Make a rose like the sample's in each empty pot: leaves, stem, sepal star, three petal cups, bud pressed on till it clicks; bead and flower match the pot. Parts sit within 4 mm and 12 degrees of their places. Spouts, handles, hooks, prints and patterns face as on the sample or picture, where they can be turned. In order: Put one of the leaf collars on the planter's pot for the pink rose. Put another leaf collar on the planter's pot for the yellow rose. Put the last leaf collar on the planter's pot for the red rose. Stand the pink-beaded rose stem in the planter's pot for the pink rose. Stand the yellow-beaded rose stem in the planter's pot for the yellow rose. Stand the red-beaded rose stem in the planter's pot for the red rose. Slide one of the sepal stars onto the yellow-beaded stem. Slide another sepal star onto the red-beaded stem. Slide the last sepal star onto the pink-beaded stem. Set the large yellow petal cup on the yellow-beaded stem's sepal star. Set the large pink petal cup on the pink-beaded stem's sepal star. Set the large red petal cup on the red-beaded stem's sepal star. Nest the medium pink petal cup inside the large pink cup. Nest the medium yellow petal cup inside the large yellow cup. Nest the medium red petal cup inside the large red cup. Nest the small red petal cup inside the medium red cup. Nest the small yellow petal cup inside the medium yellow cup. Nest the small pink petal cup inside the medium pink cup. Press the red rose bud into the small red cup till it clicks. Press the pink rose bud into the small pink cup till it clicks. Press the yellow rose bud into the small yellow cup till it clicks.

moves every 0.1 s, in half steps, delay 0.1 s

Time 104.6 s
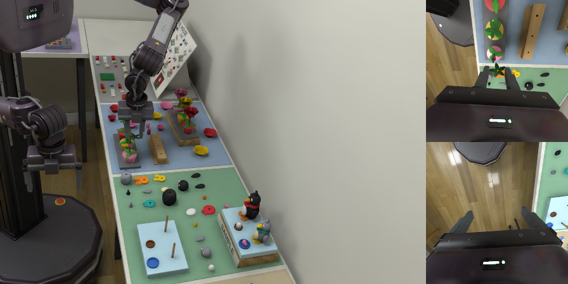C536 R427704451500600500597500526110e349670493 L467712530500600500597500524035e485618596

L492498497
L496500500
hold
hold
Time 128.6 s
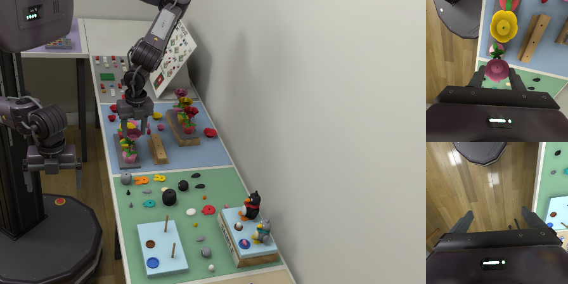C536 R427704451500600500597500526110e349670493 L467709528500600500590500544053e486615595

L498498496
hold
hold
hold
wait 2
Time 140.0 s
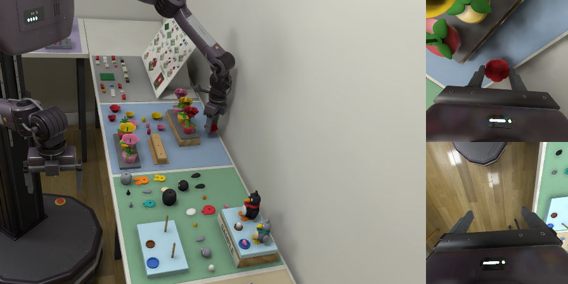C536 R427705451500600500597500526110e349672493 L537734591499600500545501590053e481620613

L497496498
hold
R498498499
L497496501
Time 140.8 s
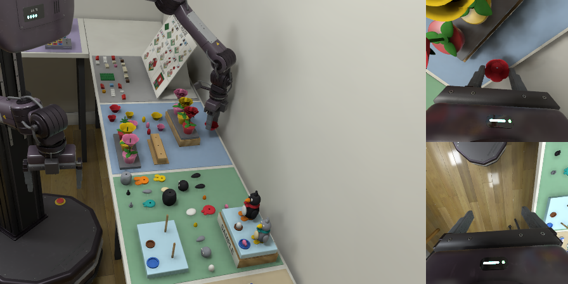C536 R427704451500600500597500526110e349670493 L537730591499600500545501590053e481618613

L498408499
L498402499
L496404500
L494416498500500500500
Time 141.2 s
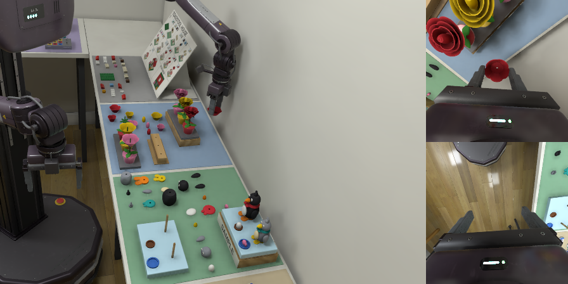C536 R427704451500600500597500526110e349670493 L537711591500600500545500590053e480609622

L488430497
L465454487500506500500
L443476478500512500500
L424490470500516500500e482488529
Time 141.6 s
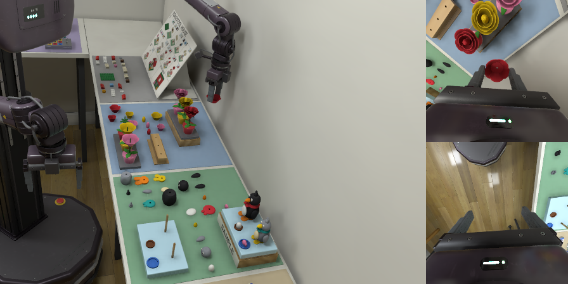C536 R427704451500600500597500526110e349670493 L533698590500600500547500588053e477603629

L411494465500518500500
L406496461500518500500
L406500461500518500500
L408502462499518502500
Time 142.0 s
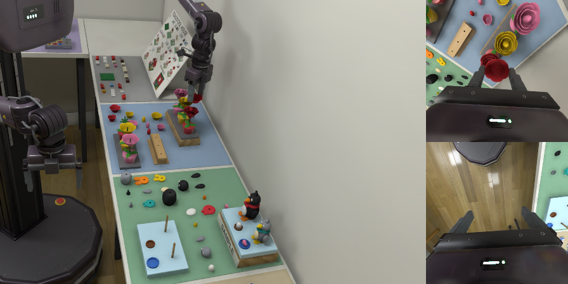C536 R427704451500600500597500526110e349670493 L514697582501600500559500581053e472601636

L407502464499518502500
L408500465500518500500
L407498467502518501500
L408496462502518501500
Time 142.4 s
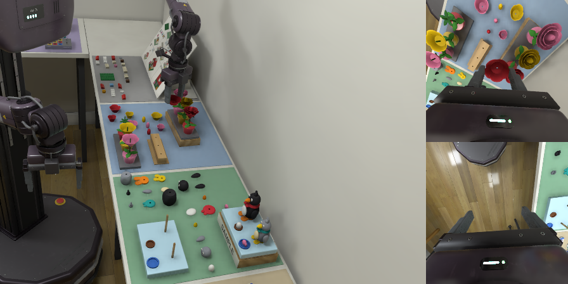C536 R427704451500600500597500526110e349670493 L494698574500600500569500572053e470602638

L408494458500518500500e515502484
L408494458499518502500
L412496460499518502500
L421504464500518500500
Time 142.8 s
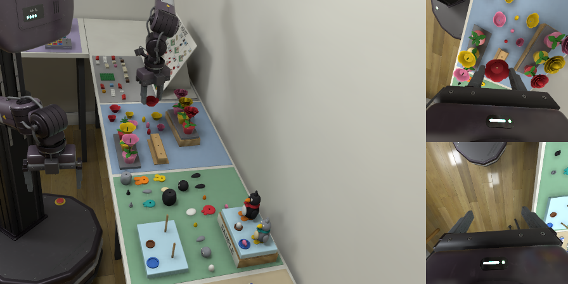C536 R427704451500600500597500526110e349670493 L475697565500600500578500562053e472603635

L433512467500516500500
L447524475500512500500
L458532485500508500500
L470532495
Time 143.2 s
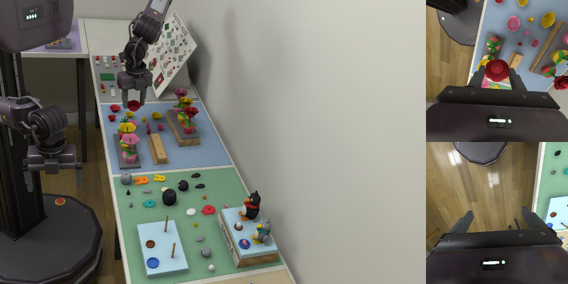C536 R427704451500600500597500526110e349670493 L461701559500600500585500553053e477607627

L481530500500502500500
L489524502
L492520505
L496512502
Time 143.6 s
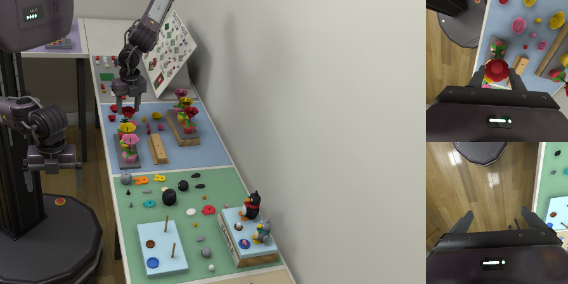C536 R427704451500600500597500526110e349670493 L458707559500600500585500552053e478611624

hold
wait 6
L498500499
hold
hold
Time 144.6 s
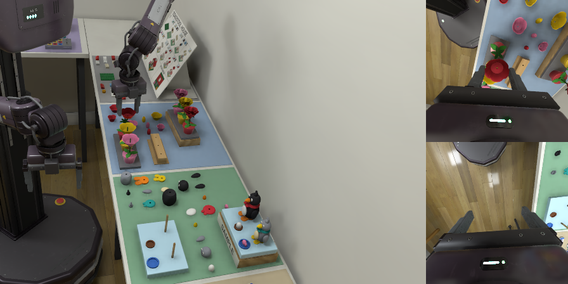C536 R427704451500600500597500526110e349670493 L458709559500600500585500552053e478612625

L497500501
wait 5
L490500512
L484504525
L483506527
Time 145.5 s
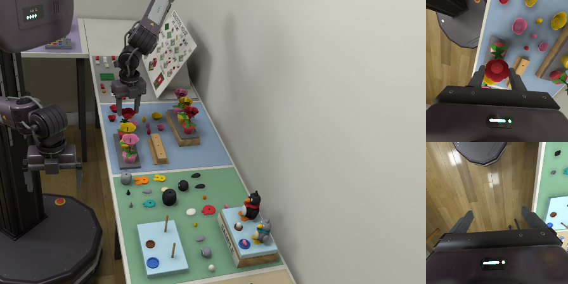C536 R427704451500600500597500526110e349670493 L457709560500600500585500552053e477612626

L487508520
L491508511
L496508502e502498497
L498508499
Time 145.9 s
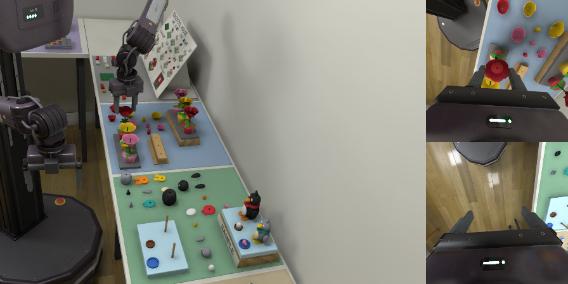C536 R427704451500600500597500526110e349670493 L455711564500600500585500552053e475612629

L499508497
L497510501
L497508501
L497504501
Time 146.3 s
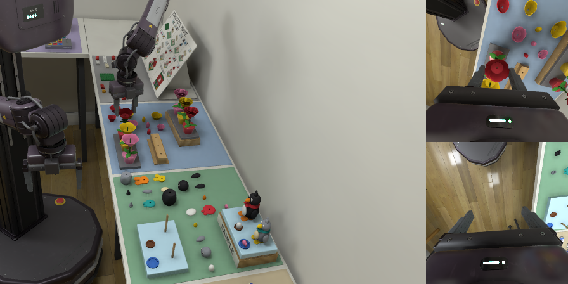C536 R427704451500600500597500526110e349670493 L455713564500600500585500552053e475612629

hold
hold
L497508501
L497516501
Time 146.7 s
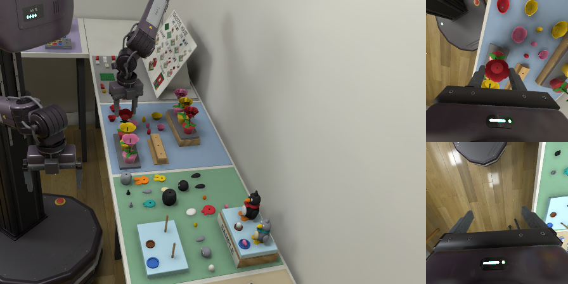C536 R427704451500600500597500526110e349670493 L455714564500600500585500552053e475612628

L497516501
L498512499500500500508
L498506499
hold
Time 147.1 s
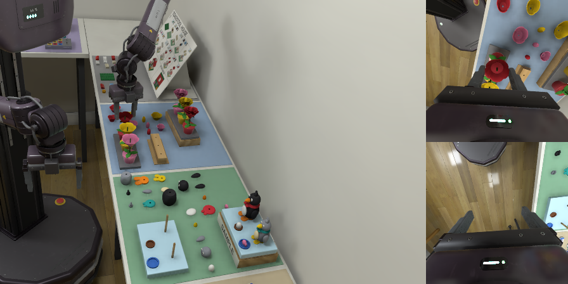C536 R427704451500600500597500526110e349670493 L455717564500600500585500552053e475614628

hold
hold
hold
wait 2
L498486503
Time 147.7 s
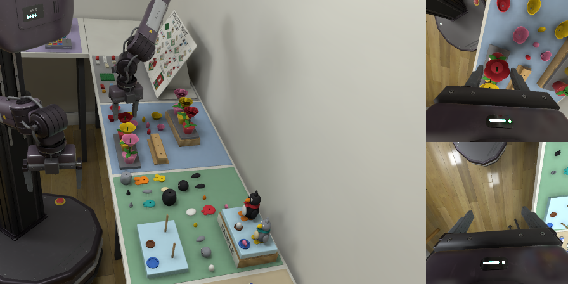C536 R427704451500600500597500526110e349670493 L455717564500600500585500552061e475614628

L500472512500500500488
L502472537500502500500
L507484564500506500500
L508508576500506500500
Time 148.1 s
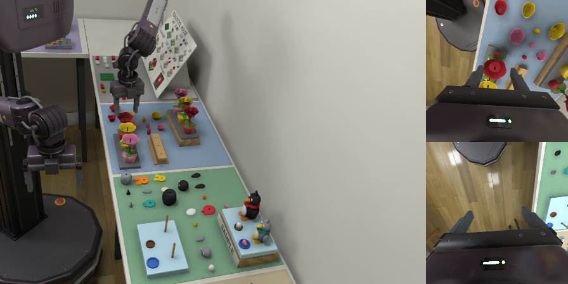C536 R427704451500600500597500526110e349670493 L455713568500600500586500551061e472610633

L509532575500506500500
L510554563
L506566549500504500500
L504566531
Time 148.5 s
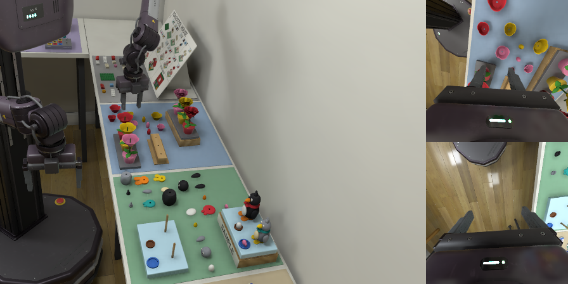C536 R427704452500600500597500526110e350670493 L458722585499600500588501548049e462606645

L501560517
L498544506
L497528501e515512484
L497514498
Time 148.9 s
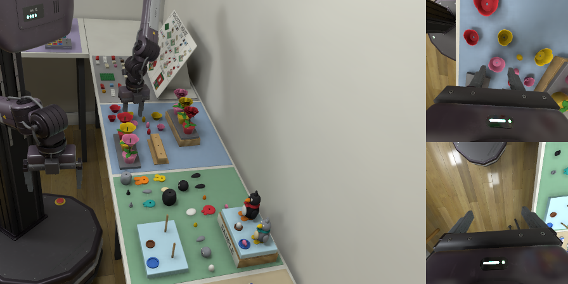C536 R427704451500600500597500526110e350670493 L458733589499600500588501547049e465610642

hold
hold
hold
L498514499
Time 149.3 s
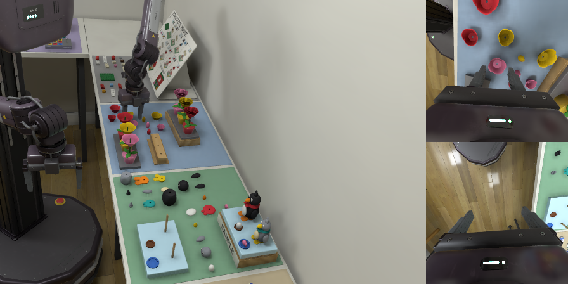C536 R427704451500600500597500526110e350670493 L458735588499600500588501547049e465610641

L498528499
L496526500
L496518500
L498510499
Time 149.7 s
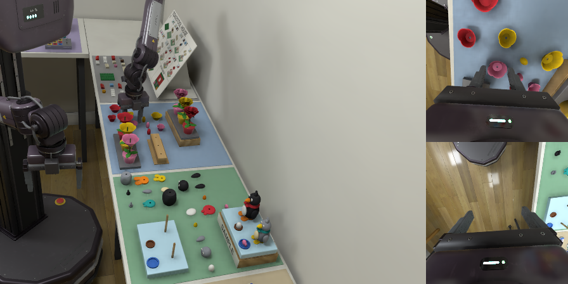C536 R427704451500600500597500526110e350670493 L458740588499600500588501547049e466613639

hold
hold
L497498501500500500497
L497498501500500500496
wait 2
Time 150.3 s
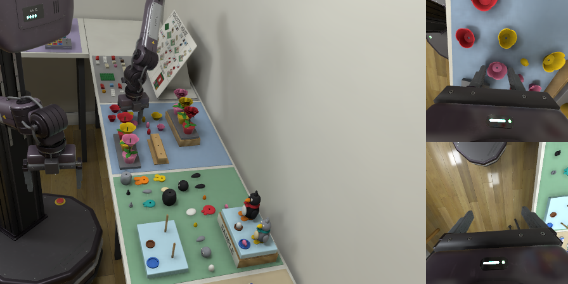C536 R427704451500600500597500526110e349670493 L458741588499600500588501547049e467614639

hold
L498498499501500498497
hold
L496500500500500500497
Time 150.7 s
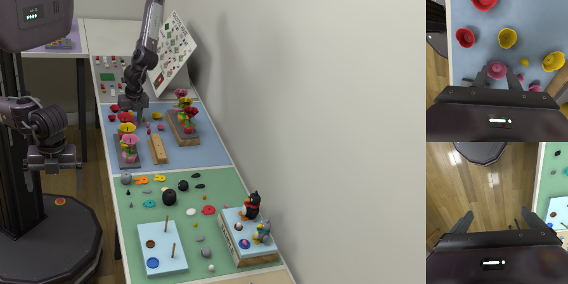C536 R427704451500600500597500526110e350670493 L458741588500600500588500547042e467614638

hold
hold
L498498499
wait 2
L498478499
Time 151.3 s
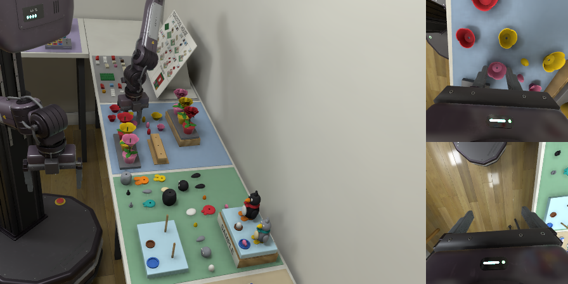C536 R427704451500600500597500526110e350670493 L458741588499600500588500547041e467614638

L498454499
L499430494
L501416487
L502408475500498500500
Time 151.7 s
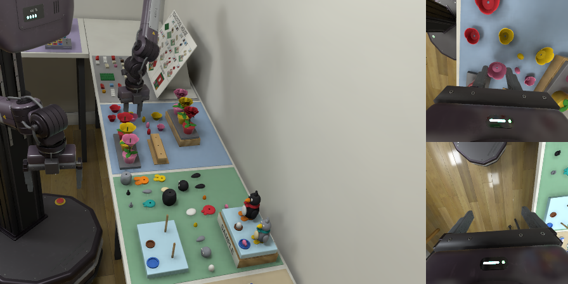C536 R427704451500600500597500526110e349670493 L458729588499600500588500547041e464609643

L504408464
L508416450500496500500
L511428438500494500500
L510448425500492500500e555508440
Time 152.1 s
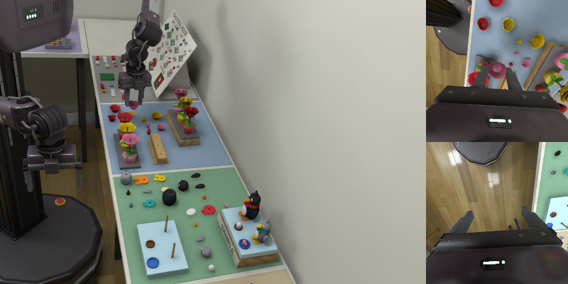C536 R427704451500600500597500526110e350670493 L460710579500600499587500549041e463604645

L507468414502492501500e569516418
L511486405502492501500e569524404
L511498400500492500500e560526396
L511504400500492500500
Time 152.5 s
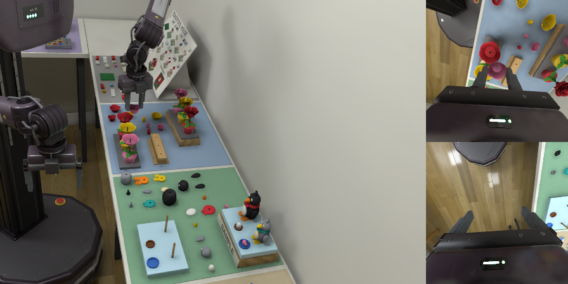C536 R427704451500600500597500526110e349670493 L463705559499600500584501554041e476607629

L509508404500492500500
L508510413498492499500
L508512424498494499500
L506508439500496500500
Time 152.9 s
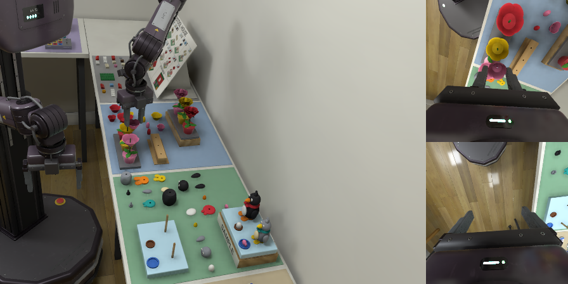C536 R427704451500600500597500526110e349670493 L466707539499600500581501559041e484613608

L505506456500496500500
L503504469
L500502481498498499500
L499500490
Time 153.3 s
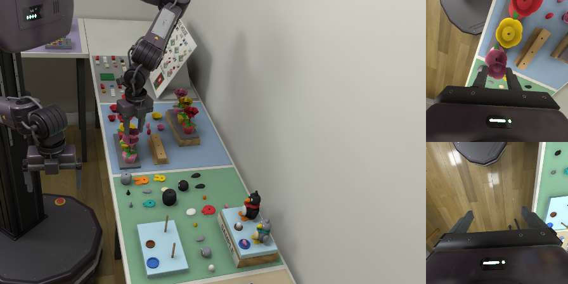C536 R427704451500600500597500526110e349670493 L467708530499600500579501561041e486615597

hold
hold
hold
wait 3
L492502509
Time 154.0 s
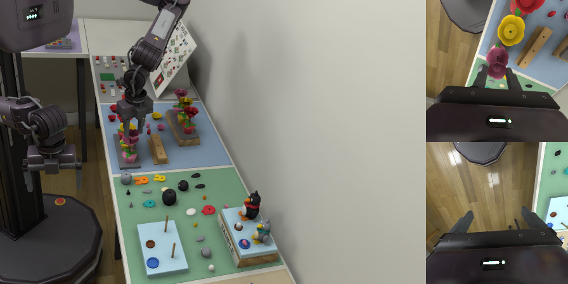C536 R427704451500600500597500526110e349670493 L467709529500600499579501561041e486616596

L486504515
L485506516
L489506514
L493508507
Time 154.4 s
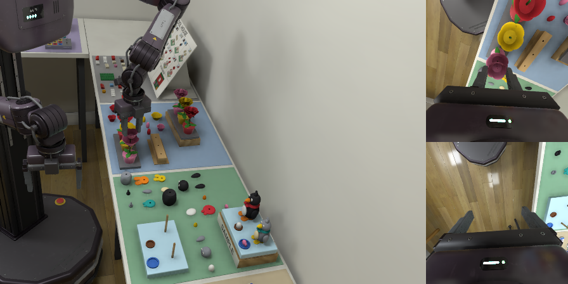C536 R427704451500600500597500526110e349670493 L465710532500600499579501561041e485616598

L496510502
L497510501
L500508500
L500508500
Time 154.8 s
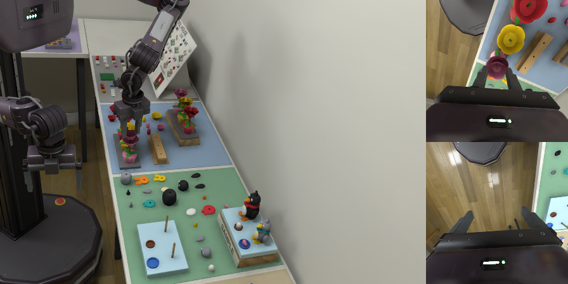C536 R427704451500600500597500526110e349670493 L465712532500600499579501561041e485617599

L497508501
hold
hold
hold
L499506502
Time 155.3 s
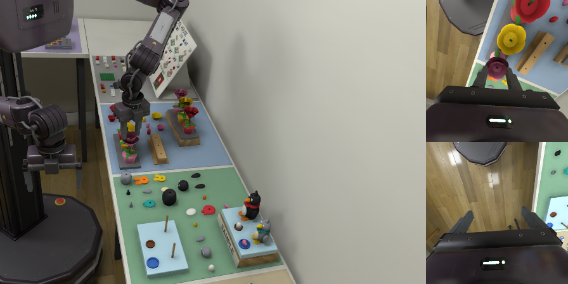C536 R427704451500600500597500526110e349670493 L465713532500600499579501561041e485618599

L498512503e500500493
L496512502
L497508501500500500509
hold
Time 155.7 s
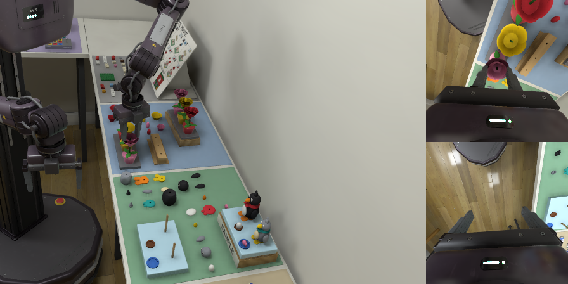C536 R427704451500600500597500526110e349670493 L465716533500600499579501561041e485618598

hold
hold
hold
hold
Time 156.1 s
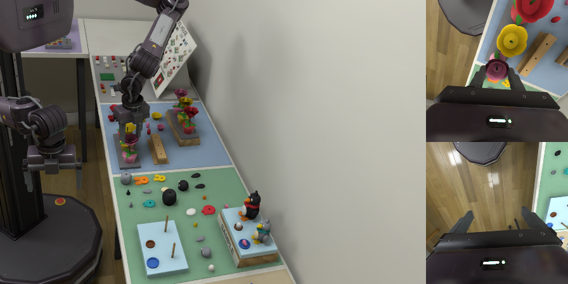C536 R427704451500600500597500526110e349670493 L464716533500600500579501561050e485618598

hold
hold
L498480506500498500500
L500464514500496500500
L507462540500486500500
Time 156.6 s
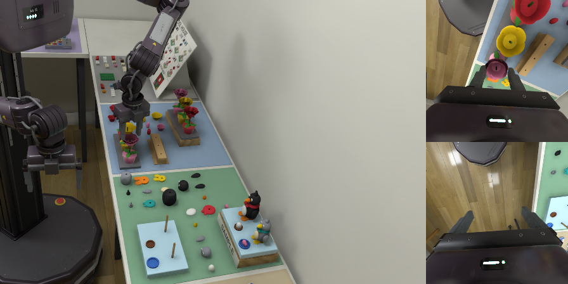C536 R427704451500600500597500526110e349670493 L465713534499600500578501562050e485618599

L515472569501476498500
L518484587500472500500
L516494593500470500500
L518504597500468500500
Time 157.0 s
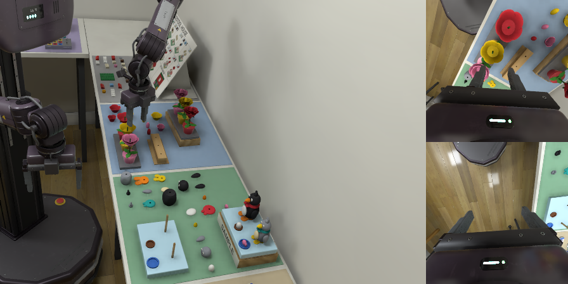C536 R427704451500600500597500526110e349670493 L468708549500600500566501575050e482613614

L520510598500468500500e455470592
L518516597500470500500
L517522592500470500500
L517528592500470500500
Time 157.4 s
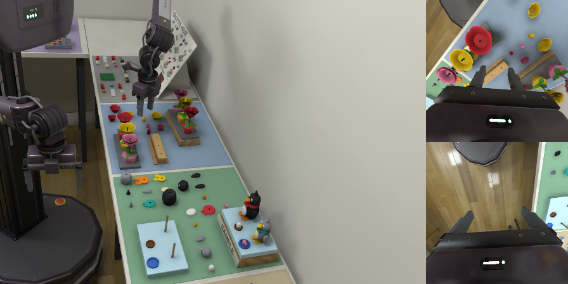C536 R427704451500600500597500526110e349670493 L472711570500600499547501588050e472607634

L517530592500470500500
L517536592501470498500
L518544590501470498500
L515550583500472500500
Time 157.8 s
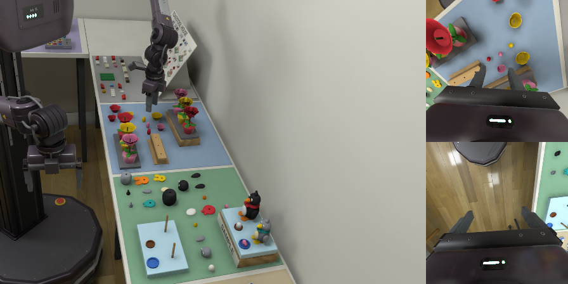C536 R427704451500600500597500526110e349670493 L477719591500600500525500597050e461603646

L513552572500474500500
L511548557500480500500
L508540543500484500500
L503528528
